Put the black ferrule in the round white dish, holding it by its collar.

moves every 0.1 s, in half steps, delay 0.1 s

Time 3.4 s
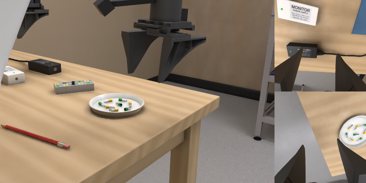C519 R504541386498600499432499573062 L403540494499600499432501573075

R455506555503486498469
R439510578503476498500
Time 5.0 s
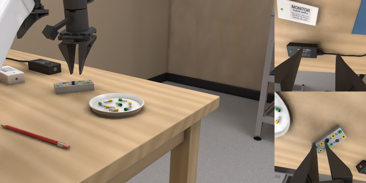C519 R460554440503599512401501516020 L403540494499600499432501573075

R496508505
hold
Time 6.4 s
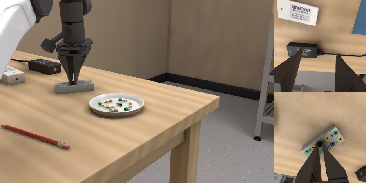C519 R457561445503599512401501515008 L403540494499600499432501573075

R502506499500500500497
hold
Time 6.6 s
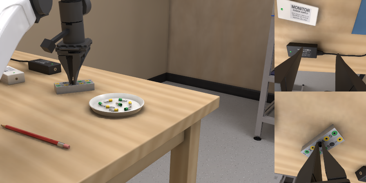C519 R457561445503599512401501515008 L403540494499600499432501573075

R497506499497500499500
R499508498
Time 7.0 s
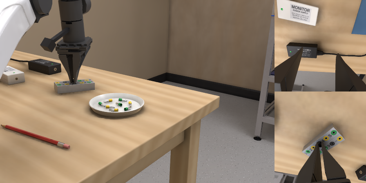C519 R457561445504599512401502515007 L403540494499600499432501573075

hold
hold
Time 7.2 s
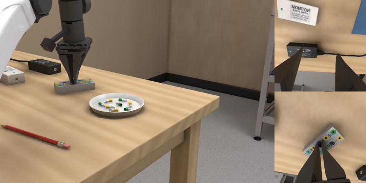C519 R457561445504599512401502515007 L403540494499600499432501573075

hold
hold
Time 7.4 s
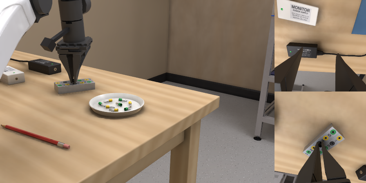C519 R457561445504599512401502515007 L403540494499600499432501573075

hold
hold
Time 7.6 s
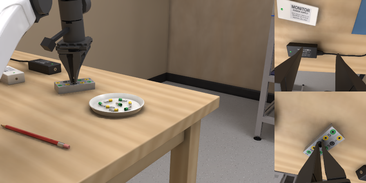C519 R457560445504599512401502515007 L403540494499600499432501573075

hold
hold
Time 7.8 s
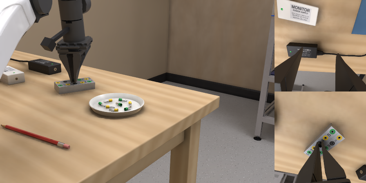C519 R457560445504599512401502515007 L403540494499600499432501573075

hold
hold
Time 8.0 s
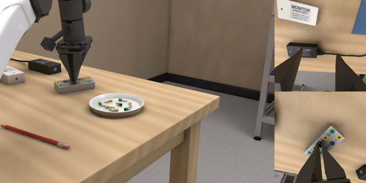C519 R457560445504599513401502515007 L403540494499600499432501573075

hold
hold
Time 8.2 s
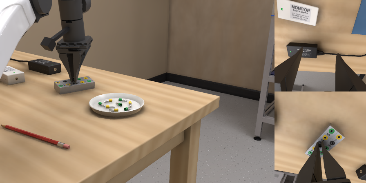C519 R457560445504599513401502515007 L403540494499600499432501573075

hold
R493504497
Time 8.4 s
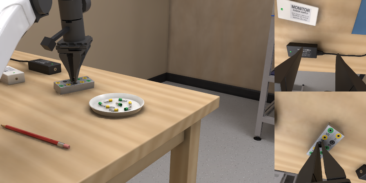C519 R458560445504599513401502515007 L403540494499600499432501573075

R493492497498500504500
R497476495
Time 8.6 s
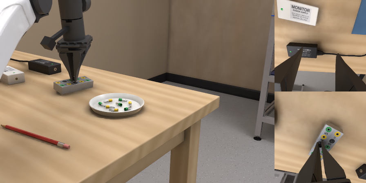C519 R458559445504599513401502515007 L403540494499600499432501573075

R500464493499502503500
R520454477508508502500
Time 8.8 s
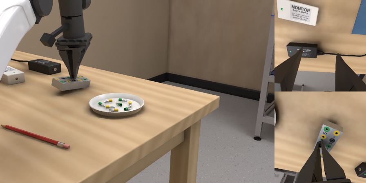C519 R458557445504599512401502515006 L403540494499600499432501573075

R542452459519514499500
R562448441529522497500
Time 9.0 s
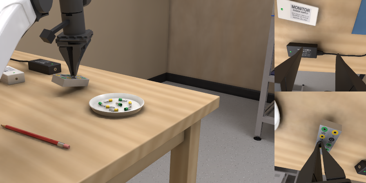C519 R459556443504599513402502518006 L403540494499600499432501573075

R567442438538526496507
R568454439543528495500
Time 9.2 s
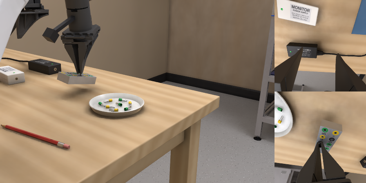C519 R465552437506598520403501525006 L403540494499600499432501573075

R565472436540526495500
R564490434535526495500
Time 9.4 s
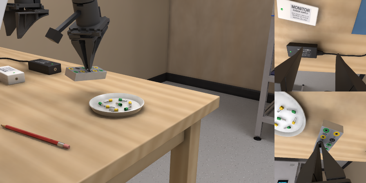C519 R471548432510595531406500533006 L403540494499600499432501573075

R563502436534526496500
R560510442529522497500
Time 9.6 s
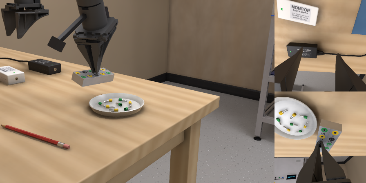C519 R477549426514591538408498540006 L403540494499600499432501573075

R555512460528518495500
R539516483
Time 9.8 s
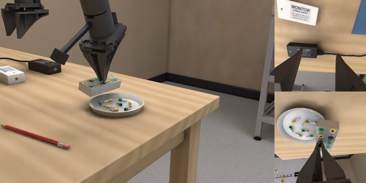C519 R482552420517589542411495546006 L403540494499600499432501573075

R526520499
R514508507
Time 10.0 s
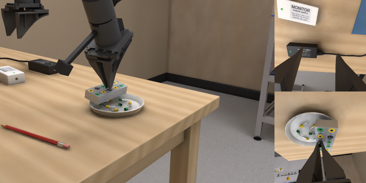C519 R485555417519587545413494548006 L403540494499600499432501573075

R508496512511500498500
hold
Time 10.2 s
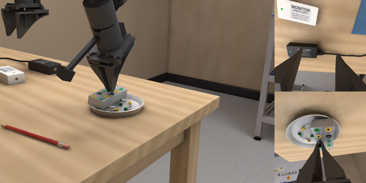C519 R486557417520586546413494549007 L403540494499600499432501573075

hold
hold
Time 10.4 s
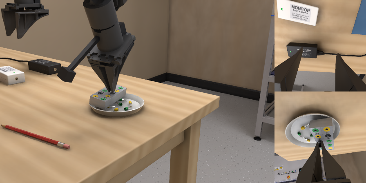C519 R486557418520586547413494549006 L403540494499600499432501573075

R501492504
hold
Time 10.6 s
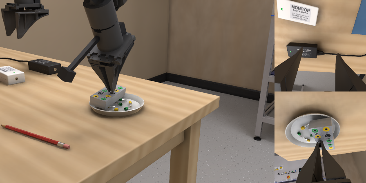C519 R486557418520586547413494548006 L403540494499600499432501573075

hold
hold
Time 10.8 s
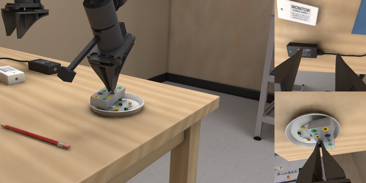C519 R486557418520586547413494548006 L403540494499600499432501573075

hold
hold
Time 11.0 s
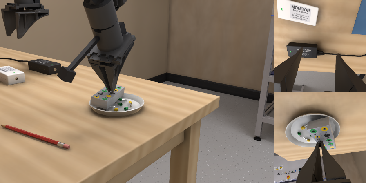C519 R486556418520586547413494548006 L403540494499600499432501573075

hold
hold
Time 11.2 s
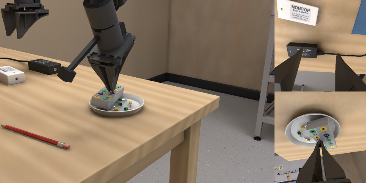C519 R486556418520586547413494548006 L403540494499600499432501573075

hold
hold
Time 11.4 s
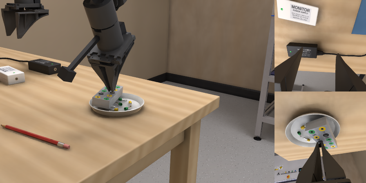C519 R486556418520586547413494548006 L403540494499600499432501573075

hold
hold
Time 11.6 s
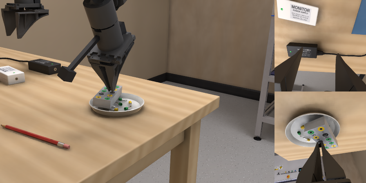C519 R486556418520586548413493548006 L403540494499600499432501573075

hold
hold
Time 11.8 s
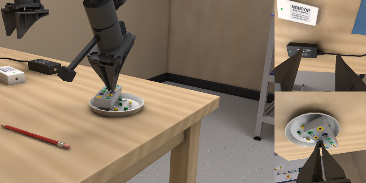C519 R486556418520586548413493548006 L403540494499600499432501573075

hold
hold
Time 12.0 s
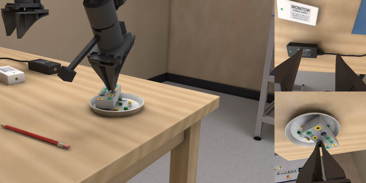C519 R486556418520586548413493548006 L403540494499600499432501573075

hold
hold
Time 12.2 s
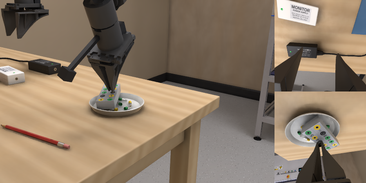C519 R486556418520586548413493548006 L403540494499600499432501573075

hold
hold
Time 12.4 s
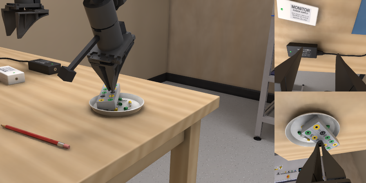C519 R486556418520586548413493548006 L403540494499600499432501573075

hold
hold
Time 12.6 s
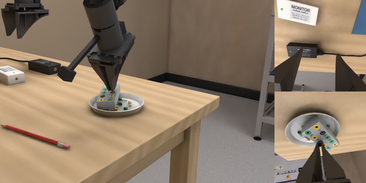C519 R486556418520586548413493548006 L403540494499600499432501573075

hold
hold
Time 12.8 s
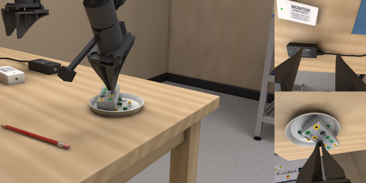C519 R486556418520586548413493548006 L403540494499600499432501573075

hold
hold
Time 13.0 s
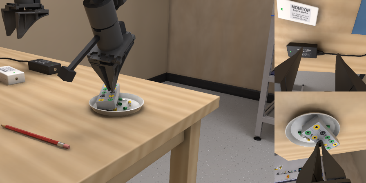C519 R486556418520586548413493548006 L403540494499600499432501573075

hold
hold
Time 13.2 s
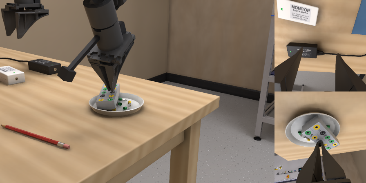C519 R486556418520586548413493548006 L403540494499600499432501573075

hold
hold
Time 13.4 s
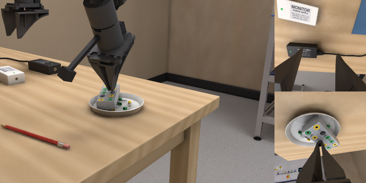C519 R486556418520585548413493548006 L403540494499600499432501573075

hold
hold
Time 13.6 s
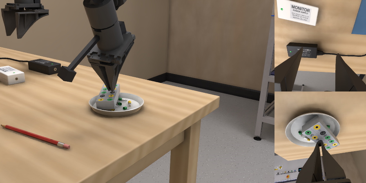C519 R486556418520585548413493548006 L403540494499600499432501573075

hold
hold
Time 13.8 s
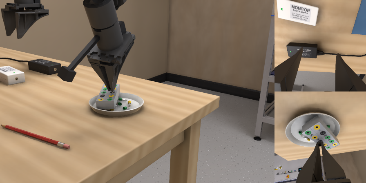C519 R486556418520585548413493548006 L403540494499600499432501573075

hold
hold
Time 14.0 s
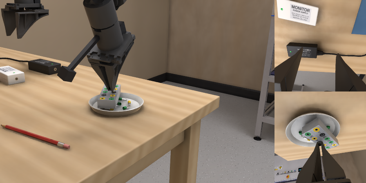C519 R486556418519585548413493548006 L403540494499600499432501573075

hold
hold
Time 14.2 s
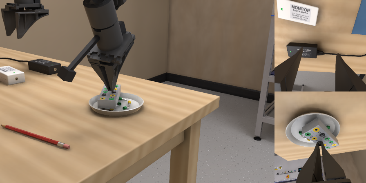C519 R486556418519585548413493548006 L403540494499600499432501573075

R500486500
R498478501
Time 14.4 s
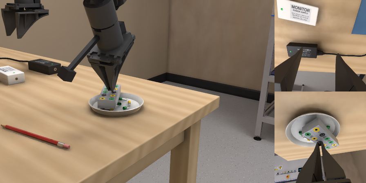C519 R486556418519585548412493548006 L403540494499600499432501573075

R499472498
R500472500
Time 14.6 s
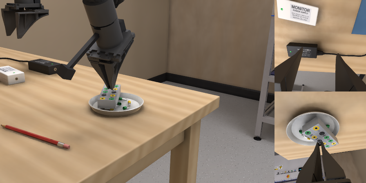C519 R485554418520585548413493548006 L403540494499600499432501573075

R500478500
hold
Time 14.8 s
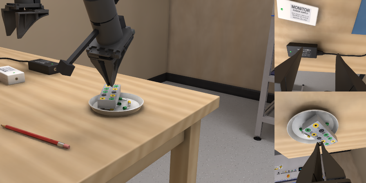C519 R485552418520585548413493548006 L403540494499600499432501573075

hold
hold
R516492502494490499500
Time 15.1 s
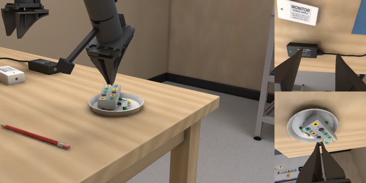C519 R485552418520585548413493548006 L403540494499600499432501573075

R530494501488480501500
R534502504483472500500
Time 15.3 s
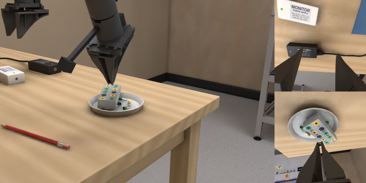C519 R486552418518586547411494545006 L403540494499600499432501573075

R530512499479470502500
R524520496477468501500
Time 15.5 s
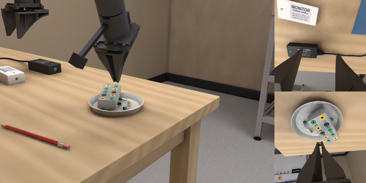C519 R490551418515588545407496538006 L403540494499600499432501573075

R519524496475466502500
R516528499475466502500
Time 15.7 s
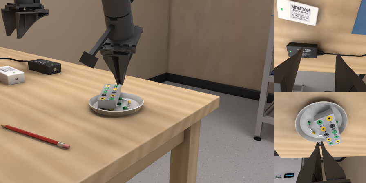C519 R491553418510591540404498529006 L403540494499600499432501573075

R511532502478466503500
R508534502484476501500
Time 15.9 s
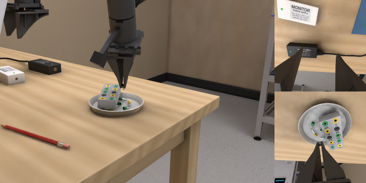C519 R492556418506594534402499519006 L403540494499600499432501573075

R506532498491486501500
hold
